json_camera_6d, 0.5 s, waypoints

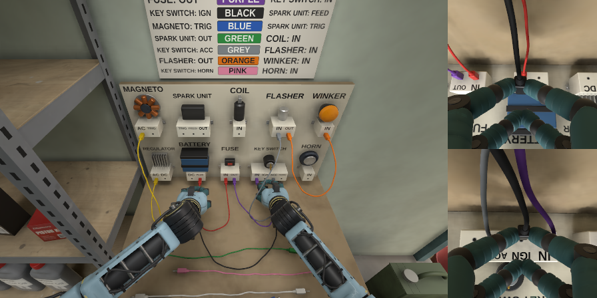R 158 137 774, -4 -22 98, -100 5 -3, 6, tips 18 -9 130, 19 12 130, -19 5 130, -19 -5 130. L -88 147 687, 0 -5 100, -100 0 0, 4, tips 18 8 129, 19 -13 130, -19 -5 131, -19 4 132. Base. Head 0 41. Camera 1500, 0 -75 -66
{"right": {"position": [0.158, 0.137, 0.774], "rotation": [0.038, 0.975, 0.218, -0.998, 0.046, -0.030], "gripper": 0.006, "thumb": [0.018, -0.009, 0.130], "index": [0.019, 0.012, 0.130], "middle": [-0.019, 0.005, 0.130], "ring": [-0.019, -0.005, 0.130]}, "left": {"position": [-0.088, 0.147, 0.687], "rotation": [0.000, 0.999, 0.055, -1.000, 0.000, 0.001], "gripper": 0.004, "thumb": [0.018, 0.008, 0.129], "index": [0.019, -0.013, 0.130], "middle": [-0.019, -0.005, 0.131], "ring": [-0.019, 0.004, 0.132]}, "base": [0.000, 0.000, 0.000], "head": [0.001, 0.714]}

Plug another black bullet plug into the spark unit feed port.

{"right": {"position": [0.158, 0.121, 0.789], "rotation": [0.047, 0.964, 0.262, -0.997, 0.060, -0.040], "gripper": 0.000, "thumb": [0.018, 0.007, 0.122], "index": [0.019, -0.013, 0.116], "middle": [-0.019, -0.019, 0.114], "ring": [-0.019, 0.019, 0.115]}, "left": {"position": [-0.088, 0.147, 0.688], "rotation": [0.000, 0.999, 0.054, -1.000, 0.000, 0.001], "gripper": 0.000, "thumb": [0.019, -0.022, 0.107], "index": [0.019, 0.033, 0.087], "middle": [-0.019, 0.041, 0.081], "ring": [-0.019, -0.043, 0.079]}, "base": [0.000, 0.000, 0.000], "head": [0.003, 0.713]}
